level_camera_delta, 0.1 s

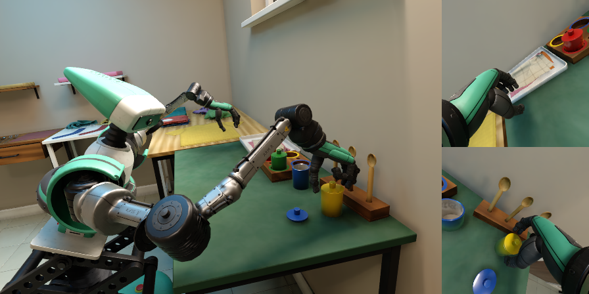R 243 330 596, 0 100 1, 99 0 17, 65, tips 15 7 124, 23 87 125, 6 87 125, -10 40 66, -22 39 59. L 8 287 1138, 18 98 2, -98 18 -11, 41, tips 14 -19 124, 21 -75 125, 4 -75 126, -13 -75 122, -28 -77 109. Base. Camera 1189, -4 31 95, 99 11 0

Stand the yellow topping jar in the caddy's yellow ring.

R500506500t500500500i500500500m500500500r500500500l500500500 L500500500500500500501t500500500i500500500m500501500r500500500l500501500 B500500500
